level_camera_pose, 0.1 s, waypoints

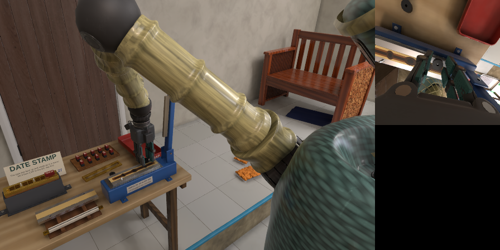R -168 598 868, 1 100 1, 75 -1 66, 32. Base. Camera 695, 0 46 89, 100 0 0
R458649467501600501575499566032 B500500500

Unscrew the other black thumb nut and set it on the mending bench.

R458649467501600501574499567014
